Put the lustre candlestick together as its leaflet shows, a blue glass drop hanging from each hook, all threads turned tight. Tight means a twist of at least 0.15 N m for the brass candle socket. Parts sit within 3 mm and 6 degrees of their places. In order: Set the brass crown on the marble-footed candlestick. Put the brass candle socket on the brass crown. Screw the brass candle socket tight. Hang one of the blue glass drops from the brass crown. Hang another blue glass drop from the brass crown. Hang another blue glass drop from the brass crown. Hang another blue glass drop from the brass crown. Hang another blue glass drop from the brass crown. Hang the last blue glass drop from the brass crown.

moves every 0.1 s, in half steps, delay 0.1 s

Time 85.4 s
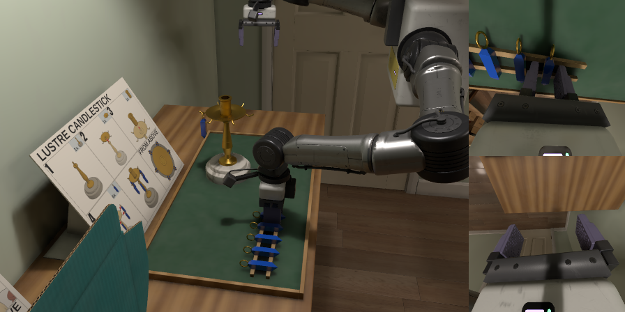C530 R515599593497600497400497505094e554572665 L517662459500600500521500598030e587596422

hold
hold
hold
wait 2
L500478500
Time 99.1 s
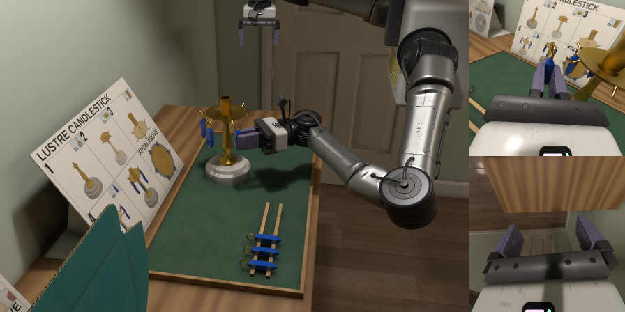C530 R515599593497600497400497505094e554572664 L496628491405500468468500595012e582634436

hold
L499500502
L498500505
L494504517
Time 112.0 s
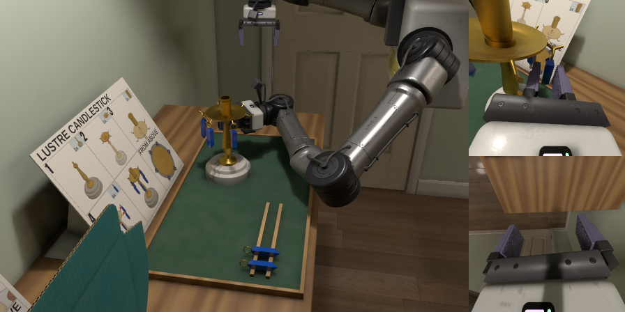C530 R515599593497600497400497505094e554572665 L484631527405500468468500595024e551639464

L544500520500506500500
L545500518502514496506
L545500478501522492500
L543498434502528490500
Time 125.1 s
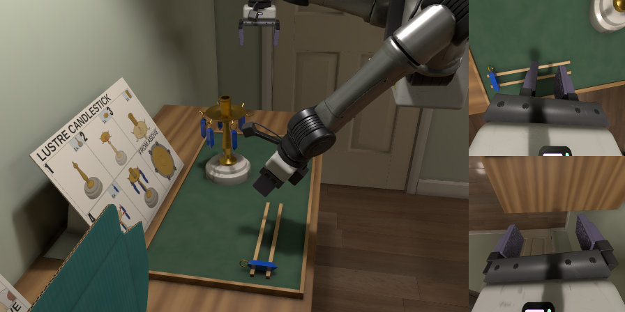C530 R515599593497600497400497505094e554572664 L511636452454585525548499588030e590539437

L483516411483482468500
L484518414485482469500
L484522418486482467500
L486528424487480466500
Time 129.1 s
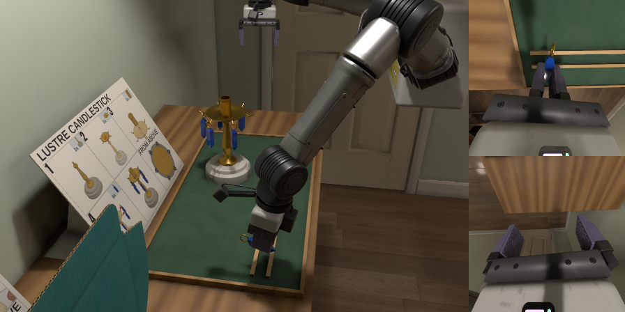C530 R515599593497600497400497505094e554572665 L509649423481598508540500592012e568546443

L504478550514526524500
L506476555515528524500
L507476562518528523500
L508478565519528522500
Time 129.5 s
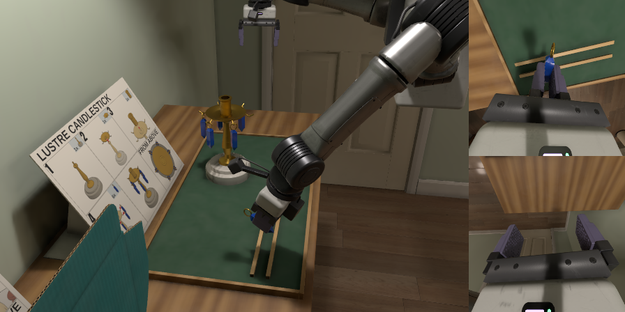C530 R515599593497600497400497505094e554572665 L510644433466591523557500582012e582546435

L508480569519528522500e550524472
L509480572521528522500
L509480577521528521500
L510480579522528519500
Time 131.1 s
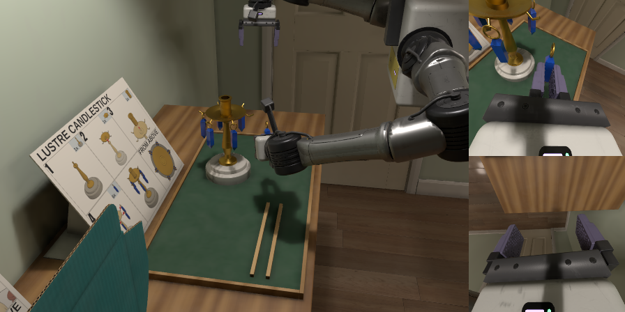C530 R515599593497600497400497505094e554572665 L516630497486530594599500514012e592585421

L493492545530526502500
L489492539528528502500
L486492531527526499500
L486494522525524498500
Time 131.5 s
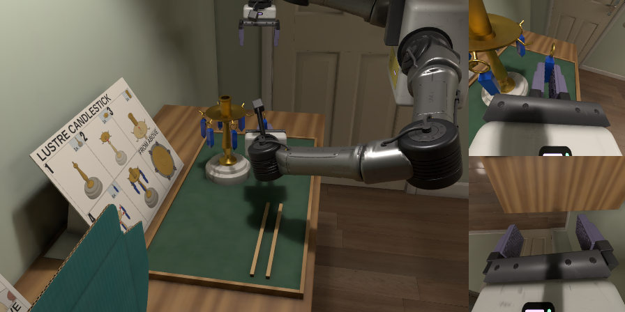C530 R515599593497600497400497505094e554572665 L514628505503512599600500497012e583601424

L491498511516514498500
hold
L500500500
hold
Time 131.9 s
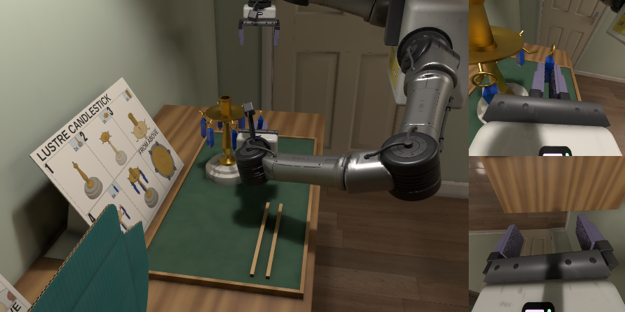C530 R515599593497600497400497505094e554572665 L512628508514500599599500486012e578609428

L497500501
L487504501
L476506500
L472508503
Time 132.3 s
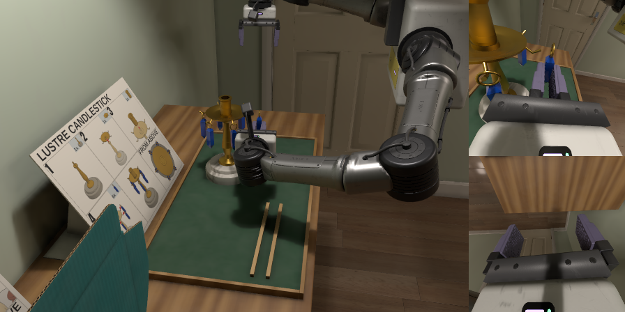C530 R515599593497600497400497505094e554572665 L511628509514500599599500486012e577610429

L476508505
L482510505
L487512505500500500500
L491510505
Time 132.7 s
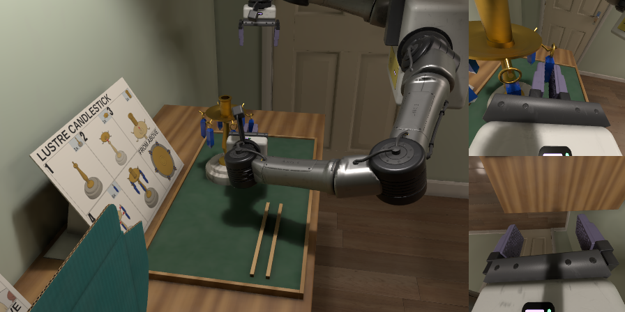C530 R515599593497600497400497505094e554572665 L506630509514500599599500486012e573614431

hold
hold
L500500500
hold
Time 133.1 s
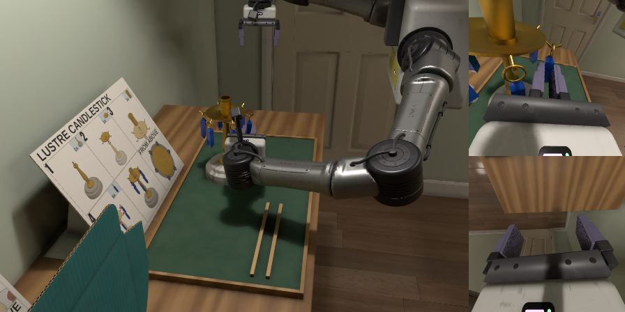C530 R515599593497600497400497505094e554572665 L505631510514500599599500486012e572616432

hold
L500500500500500500510
L500500500500500500506
hold
hold
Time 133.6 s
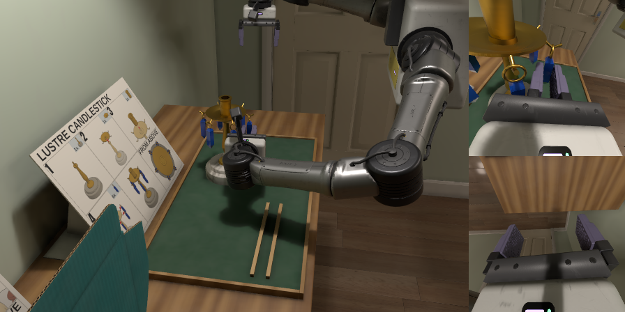C530 R515599593497600497400497505094e554572665 L505631510514500599599500486019e572616432

hold
hold
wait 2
L498500486
L499500473
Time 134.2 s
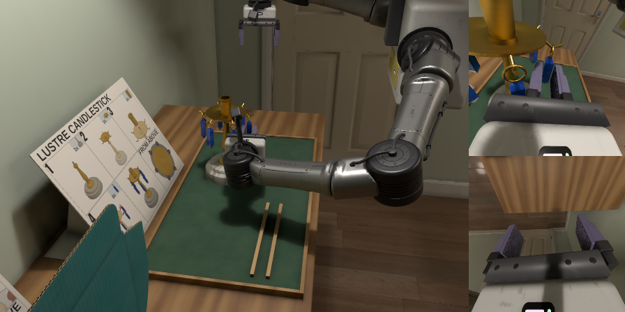C530 R515599593497600497400497505094e554572665 L505631510514500599599500486018e572616432

L510500467
L526498468
L548486460
L566470451500500500522
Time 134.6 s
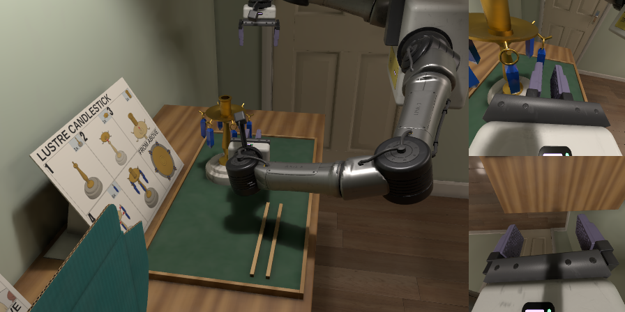C530 R515599593497600497400497505094e554572665 L508631503514500599599500486018e575613430

L560456444
L544450445500502500540
L525456459502502501540
L515470472502500501532
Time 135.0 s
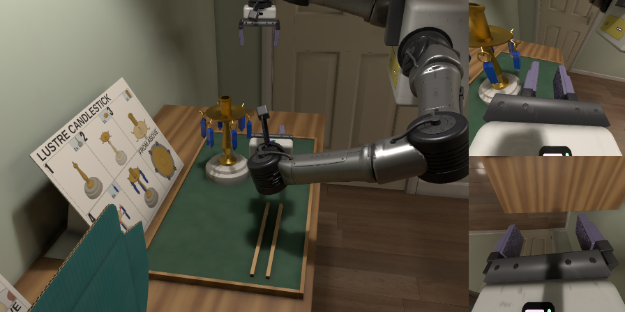C530 R515599593497600497400497505094e554572665 L520621492514500599599500486033e586597423

L507486485501500498500
hold
hold
hold
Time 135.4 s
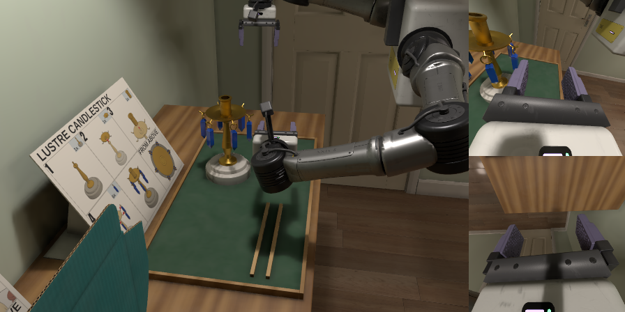C530 R515599593497600497400497505094e554572665 L521619489514500599599500486061e589591422

hold
hold
hold
hold
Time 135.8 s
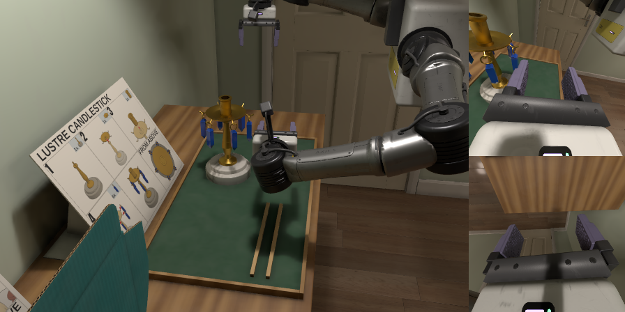C530 R515599593497600497400497505094e554572665 L521619489514500599599500486061e588592422

hold
hold
hold
hold
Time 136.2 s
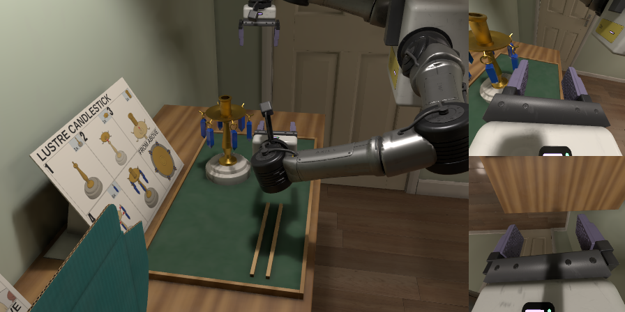C530 R515599593497600497400497505094e554572665 L521619489514500599599500486061e588592422

done
